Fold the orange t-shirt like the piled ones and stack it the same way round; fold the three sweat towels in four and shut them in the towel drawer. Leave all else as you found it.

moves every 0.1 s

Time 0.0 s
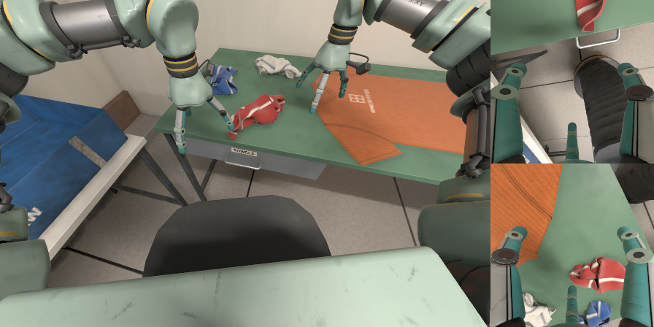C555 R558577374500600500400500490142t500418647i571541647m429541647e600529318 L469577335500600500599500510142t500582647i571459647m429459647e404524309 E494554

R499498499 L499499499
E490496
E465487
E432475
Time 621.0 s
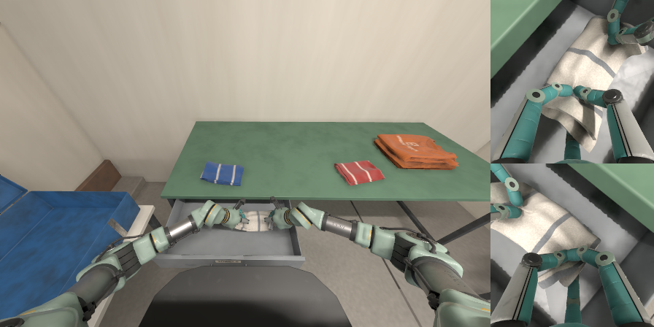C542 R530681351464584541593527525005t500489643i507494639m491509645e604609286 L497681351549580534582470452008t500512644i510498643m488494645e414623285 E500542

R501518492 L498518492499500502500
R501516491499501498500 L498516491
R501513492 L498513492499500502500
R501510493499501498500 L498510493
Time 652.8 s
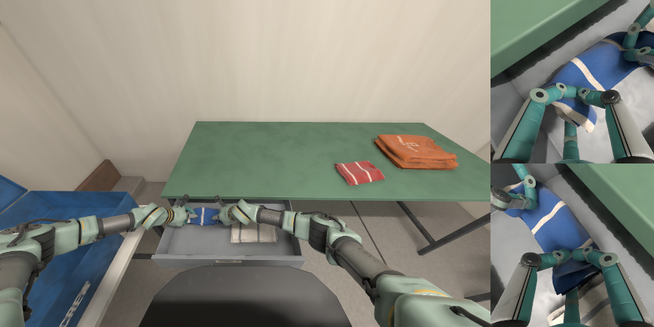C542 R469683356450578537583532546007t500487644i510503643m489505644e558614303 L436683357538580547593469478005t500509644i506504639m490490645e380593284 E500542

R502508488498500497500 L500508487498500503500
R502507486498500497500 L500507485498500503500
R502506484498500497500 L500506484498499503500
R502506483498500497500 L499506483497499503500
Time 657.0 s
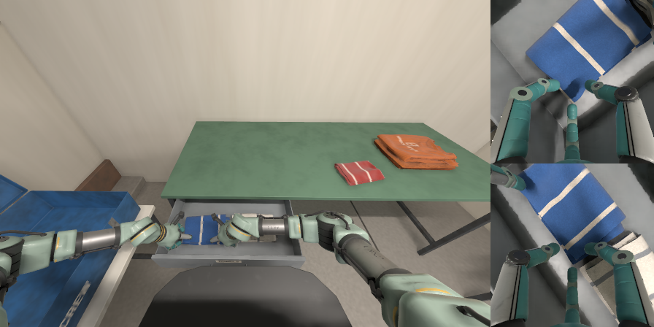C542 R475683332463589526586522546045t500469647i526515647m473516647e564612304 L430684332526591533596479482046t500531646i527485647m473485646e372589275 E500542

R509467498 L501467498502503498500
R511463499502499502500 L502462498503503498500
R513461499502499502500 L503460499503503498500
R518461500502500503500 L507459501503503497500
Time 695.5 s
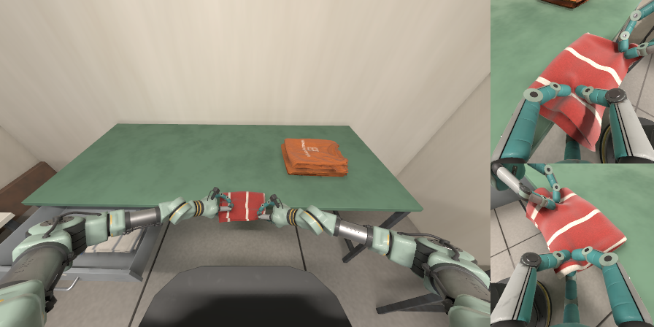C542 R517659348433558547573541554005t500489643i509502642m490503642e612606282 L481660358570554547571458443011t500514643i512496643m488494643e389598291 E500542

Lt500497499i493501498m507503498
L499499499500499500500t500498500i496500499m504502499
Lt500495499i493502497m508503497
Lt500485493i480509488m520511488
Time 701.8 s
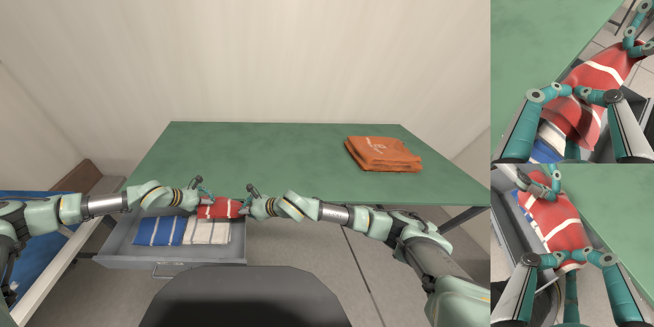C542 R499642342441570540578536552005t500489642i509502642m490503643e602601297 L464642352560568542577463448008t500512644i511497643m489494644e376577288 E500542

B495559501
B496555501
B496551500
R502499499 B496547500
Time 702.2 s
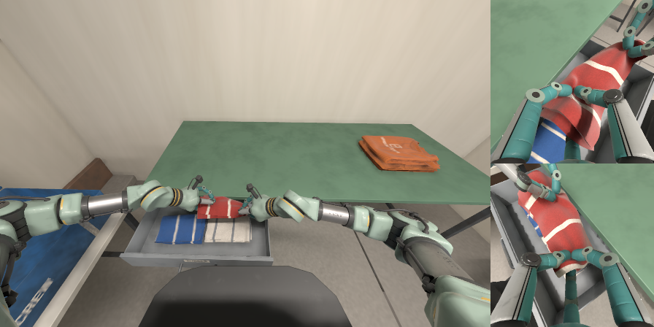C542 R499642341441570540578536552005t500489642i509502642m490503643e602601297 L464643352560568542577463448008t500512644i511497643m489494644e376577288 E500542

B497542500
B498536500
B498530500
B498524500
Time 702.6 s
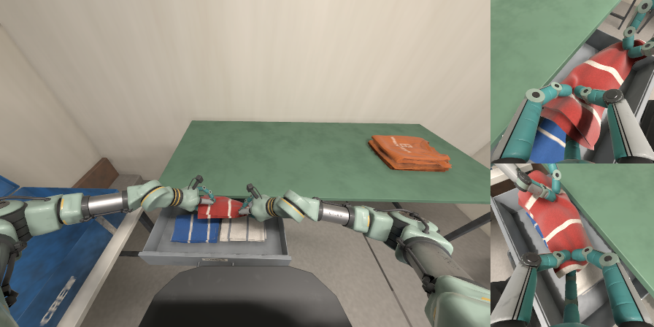C542 R500642341441570540578536552005t500489642i509502642m490503643e602601297 L464643352560568542577463448008t500512644i511497643m489494644e377577288 E500542

B498518500
B499512500
hold
hold
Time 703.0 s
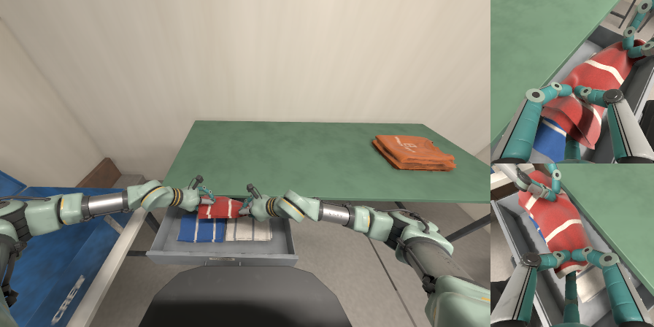C542 R500642342441570540578536552005t500489642i509502642m490503643e602601297 L465642352560568542577463448008t500512644i511497643m489494644e377577288 E500542

hold
hold
hold
hold
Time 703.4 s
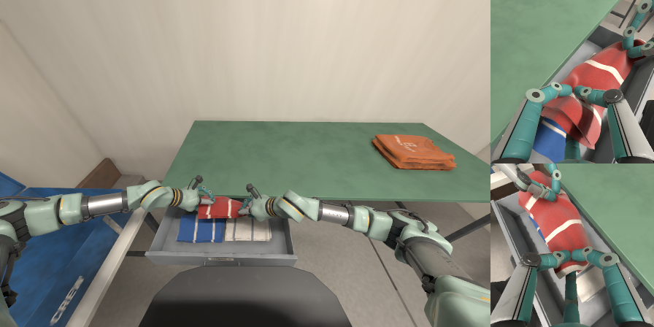C542 R499642341441570540577536552005t500489642i509502642m490503643e601601297 L464642352560568542577463448008t500512644i511497643m489494644e375577288 E500542

R500504501500499500500 L500504499500499500500
R501510504500498500500 L500509500500498501500
R501516507 L500516500499497501500
R501519508500497499500 L499519500499496501500
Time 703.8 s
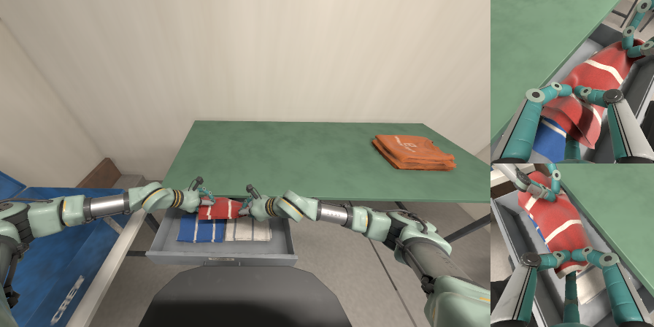C542 R499645343440570539577536553005t500489642i509502642m490503643e601602297 L464645352559569543578464450008t500512644i511497643m489494644e376579288 E500542

R500522509500497499500 L498522501499496501500
R500523510500497499500 L497523501499496502500
R500523511500497499500 L497523501499496502500
R500522511 L497522502499496502500m533519471
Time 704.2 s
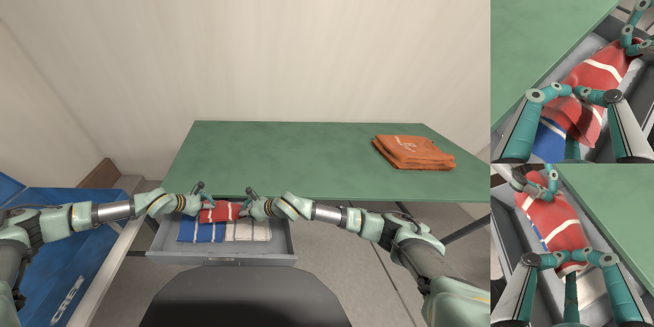C542 R498653346439570537575535556005t500489642i509502642m490503643e599603297 L463653353556570544581464454008t500512644i511497643m489494644e378584287 E500542

R500520511500498499500 L497520503
R500519512500498499500 L497518504500497501500
R499517513500497499500 L497516506499497501500
R498516514 L496516507499496502500
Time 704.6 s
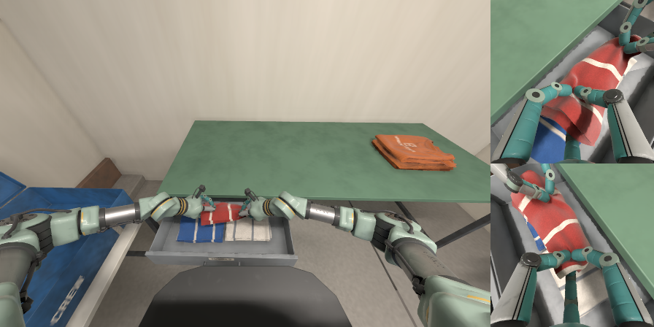C542 R498660350439571535574535558004t500489642i509502642m490503643e595605298 L462660354554571545583465457008t500512644i511497643m489494644e380589287 E500542

R498515514500498499500 L496515508
R498515513500498499500 L497515507499497502500
R499514511500498499500 L497515506499497501500
R500514508500498499500 L499515503499497501500
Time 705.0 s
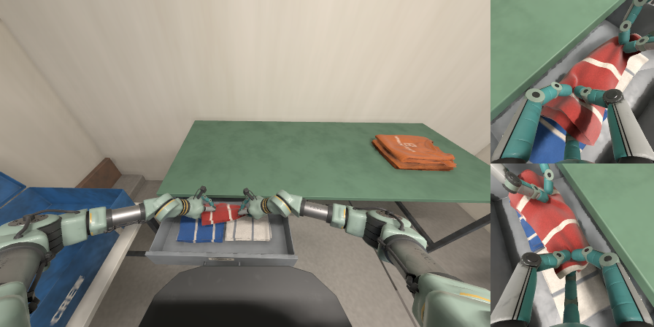C542 R497666355439572533573535559004t500489642i509502642m490503643e592605300 L460665357551572546585465460008t500512644i511497643m489494644e382591288 E500542

R500514504 L499515502499497501500
R501515500499499499500 L499515500499498502500
R501515497 L500514499
R501514495499500498500 L501514498499500502500
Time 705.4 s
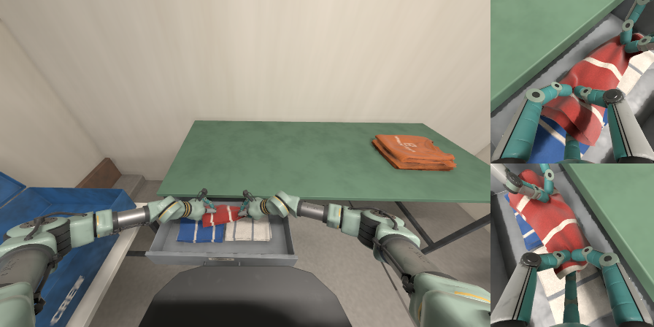C542 R496671356439572532572535560004t500489642i509502642m490503643e589606301 L460671358549574547586466463008t500512644i511497643m489494644e385595288 E500542

R501513492499501497500 L501512498499502502500
R500511489498503496500 L500511496498503503500e507495511
R500510485498504496500 L500510494498504503500
R500509482498505496500 L500508491498505503500
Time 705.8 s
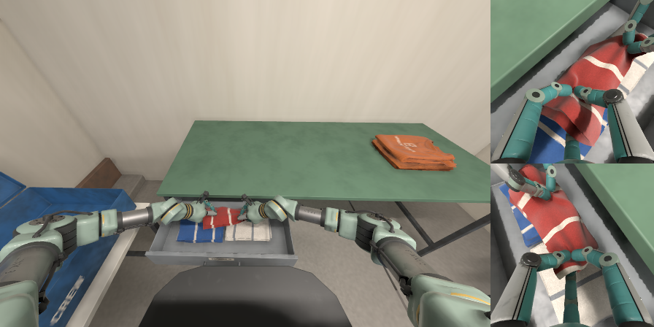C542 R496675353442575531574533558004t500489642i509502642m490503643e588608299 L460675357549575544586467461008t500512644i511497643m489494644e387595290 E500542

R500508481498504495500 L500508489497505504500
R499507480498504495500t500523485 L500507489497505504500
R499507481498504496500 L501507489497505503500
R500507482498504497500 L501507490498505503500
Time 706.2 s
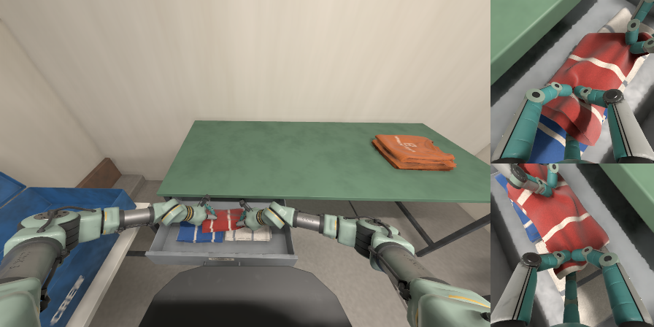C542 R496678347447578532578531554004t500489642i509502642m490503643e587612297 L460679354548579539585469457008t500512644i511497643m489494644e387593293 E500542

R500507483498503497500 L501506490498505503500
R500506483498503497500 L501506490498504503500
R500505485498503497500 L501505492498504503500
R500504487498503497500 L501504493498504503500
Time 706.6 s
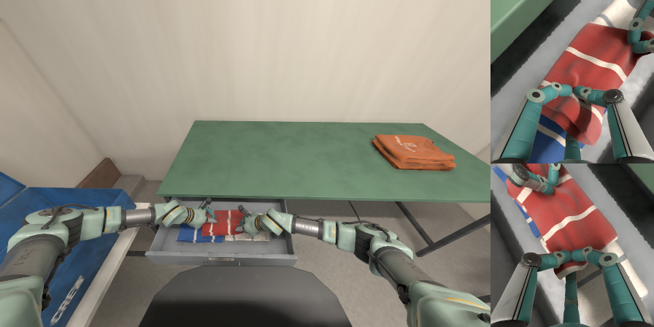C542 R496681342451581532581530550004t500490642i509502642m490503643e587614295 L461681351548581535584470454008t500512644i511497643m489494644e388592294 E500542

R500502491
hold
Rm532484473 Lm534519470
hold
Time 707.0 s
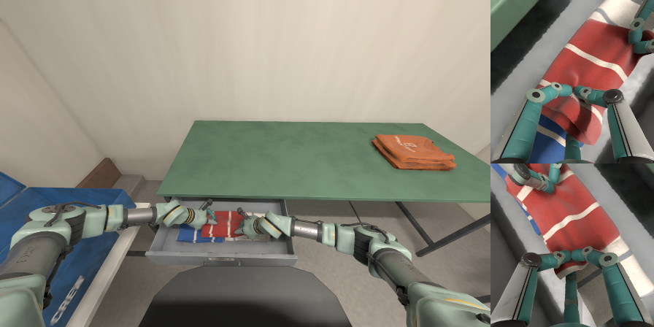C542 R496682340453582532583529548004t500489643i509502642m490503643e586615294 L461682350547582532583471452008t500512644i511497643m489494644e389592295 E500542

hold
Rt500520487i473488478m528486476 Lt500478485i471513476m530517474
Rt500505496i489497493m513495491 L500498499500501500500t500493494i487504491m515508489
R501499499500500499500t500487503i509508503m492507502 Lt500511501i508492501m493495500
Rt500481504i517513504m484512503 L500498499500502501500t500517503i515487503m486491502
Rt500480504i518514504m483513503 Lt500518503i517486504m485490502
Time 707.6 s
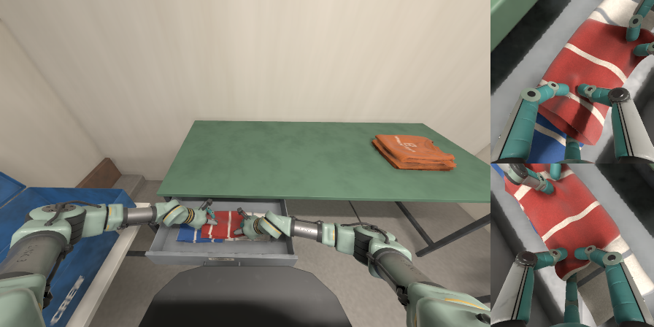C542 R496682340453582532583528548023t500478645i516508644m483509645e586615294 L460682350548582532582471451026t500522645i517491644m481490645e389591296 E500542

R500498499499499499500t500489502m489508502 Lt500512502m488492502
Rt500497501i504503501m496503501 L501499498500501500500t500503501i504498501m496497501
Rt500501500m500499500 L501499498500501500500t500499500m501500500
Ri499499500m501499500 Lt500498500
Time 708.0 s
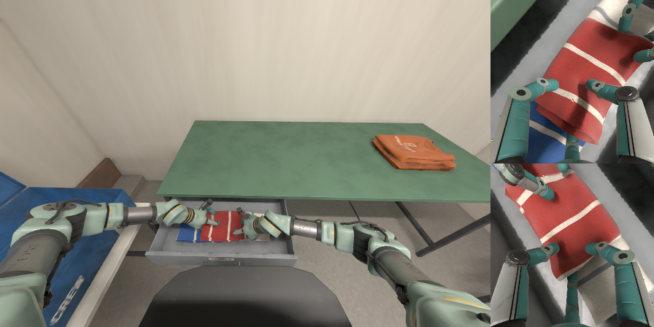C542 R496682340454583531583528549047t500468647i527516647m472516647e586614295 L460682350548582531582471450049t500532647i528484647m472484647e390590296 E500542

L500499499500502501500i499501500
R501499499500499499500 Lt500499500m501501500
hold
L501498499500501500500
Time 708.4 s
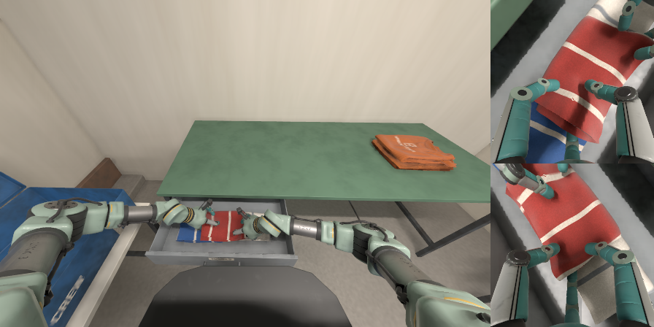C542 R496682340454583531583527549046t500469647i527516647m473515647e586614296 L460683350548583530581472449046t500531647i527485647m473485647e390590297 E500542

R502499499499500499500 L500498499500501500500
R503498499 L498498498499502501500
R505498498 L496498498
R507498497499499499500 L492498497
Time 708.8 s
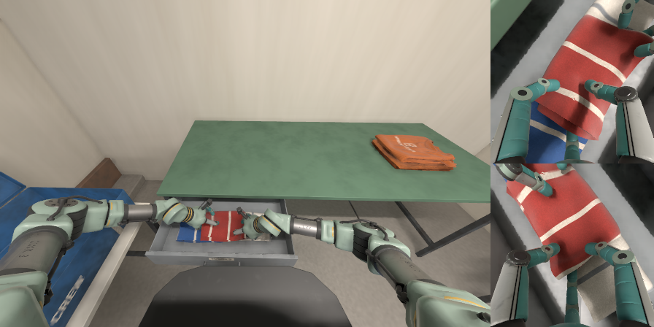C542 R497682340455584530583527549046t500469647i527516647m473515647e586614296 L459683350548583529580472448045t500530647i527485647m473485647e390588298 E500542

R510498496 L488498497500501501500
R513498495 L483498497
R515498494 L480498496500501501500
R517498493500500499500 L477498496
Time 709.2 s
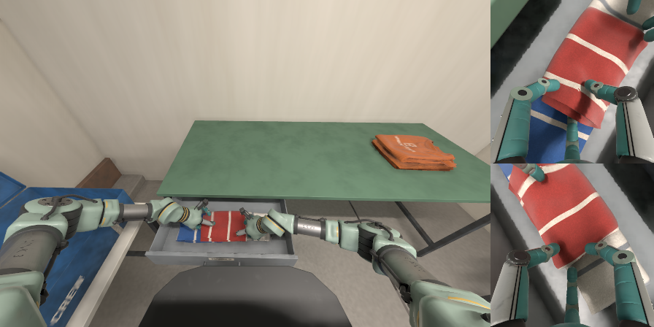C542 R500682339455585529583527550046t500469647i527516647m473515647e589612295 L454682350547583528580473447045t500530647i527485647m474485647e388586297 E500542

R518498493 L476498495499501501500
R520498493499499499500 L476497495
R520497493 L477496495499501501500
R520497494499499499500 L479497494500501501500
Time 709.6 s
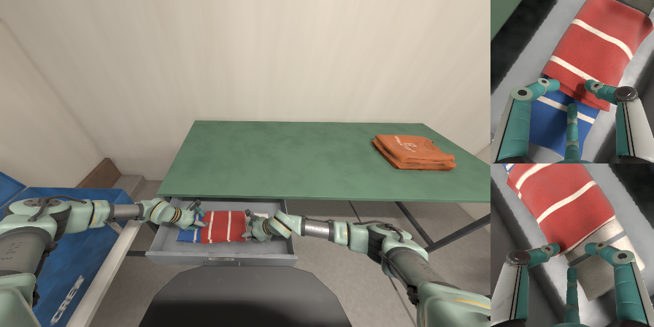C542 R506682337456585528583526550046t500469647i527515647m473515647e594611293 L446682349547584527580473446045t500530647i527485647m474485647e384584294 E500542

R519495494 L481496494500501501500m501500500
R520490495 L483490492500498501500t500494498i492504497m508504497
R520481495500501500500 L485482491500495500500t500498500i498501500m502501500
R521468495 L486470489501492499500t500493498i491505497m509505497e480476487
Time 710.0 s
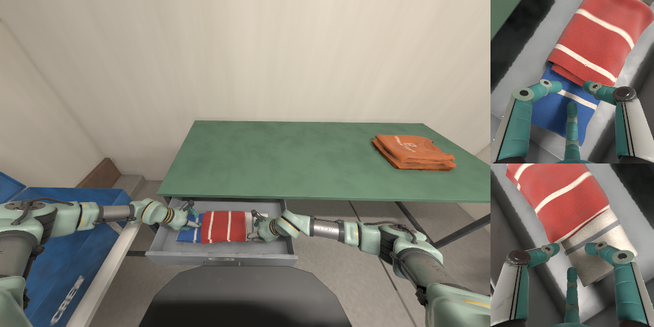C542 R513679335457586528583526550046t500469647i527515647m473515647e600608292 L440680347546584528581473448037t500527646i523487645m478487645e380582291 E500542

R521457495501502501500 L486460486501491499500t500502501i502499501m498499501e476473482
R521450495 L487452485501491499500t500502501
R521447496 L489450485501491499500
R518452496500501501500 L491455487501491499500
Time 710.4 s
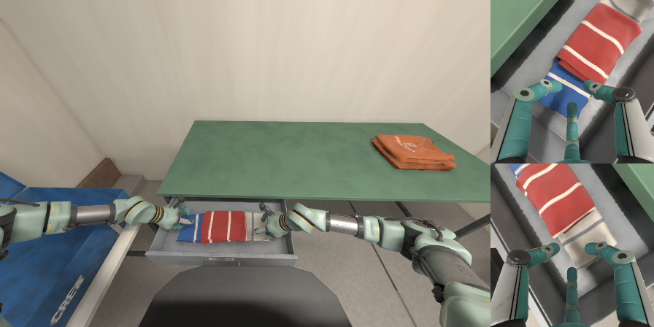C542 R519664334456585529583526549046t500469647i527515647m473515647e609600291 L435666343544584533585473456039t500528647i524486646m477486646e371573283 E500542

R514460497e517474502 L493463489501491498500
R509474498500501500500 L496476493
R505486499500501500500
L501494498500499500500
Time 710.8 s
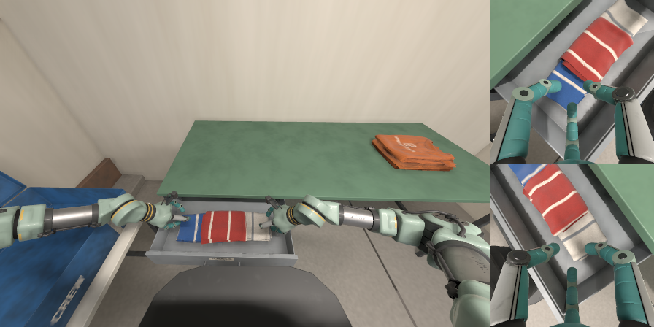C542 R523654334456585530584526548046t500469647i527515647m473515647e614593292 L433657341542583537588472462040t500528647i524486646m476486646e366570277 E500542

hold
hold
hold
hold
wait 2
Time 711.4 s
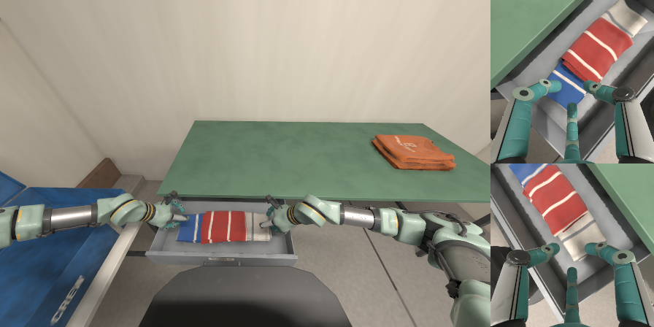C542 R523654334456585530584527547046t500469647i527515647m473515647e614593291 L433657341542583537588472463040t500528647i524486646m476486646e366569277 E500542

R501499500
hold
hold
R501499499
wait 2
R506499490501501501500t500505500i496497500m505498500
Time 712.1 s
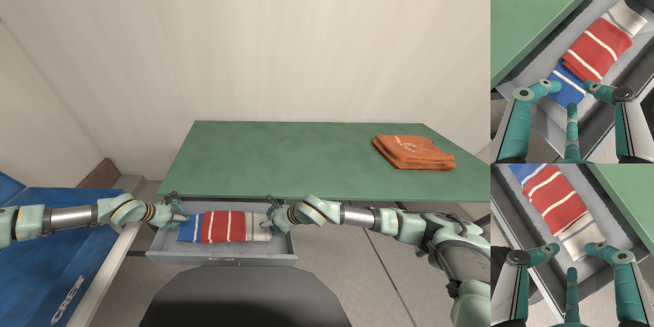C542 R523654334456585530584527547045t500469647i527515647m473515647e614593291 L433657341542583537588472463040t500528647i524486646m476486646e366569277 E500542

R512499481502502502500
R519499471503503503500t500505500i496498500m505497500
R523499464503503504500t500505500i495498500m505497500
R526499460503503504500t500505500i495498500m505497500
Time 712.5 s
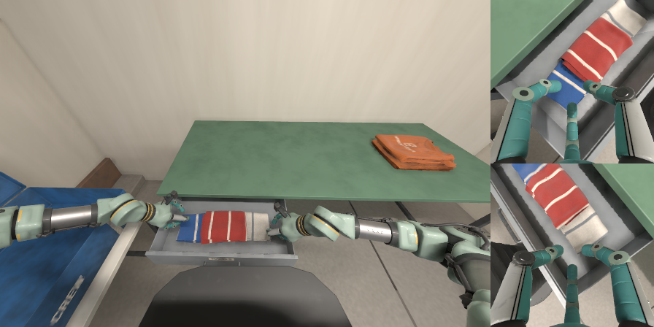C542 R529654325455582534585528545031t500477647i521512647m480512647e620594284 L433657341542583537588472462040t500528647i524486646m476486646e366569277 E500542

R525500459502503504500t500505500i496497500m505497500e527501456
R520499464502502504500t500505500i496497500m505497500e521513449
R516500469502502503500t500505500i496497500m505497500e512526442
R513499474502502503500t500505500i495498500m505497500e504535438
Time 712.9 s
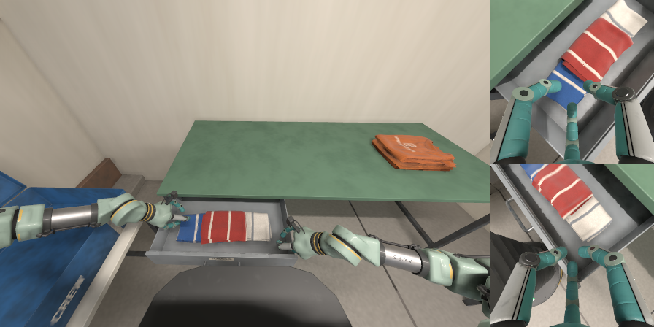C542 R535654314452580537584531544019t500483647i516509647m486508647e628597268 L433657341542583537588472463040t500528647i524486646m476486646e366569277 E500542

R508500479503502503500t500505500i495498500m505497500e493544435 L500499499
R507501482503503503500t500505500i495497500m505497500e483550429
R506503484504504503500t500505500i495497500m505497500e473552427
R509504484503505503500t500505500i495497500m505497500e466548425
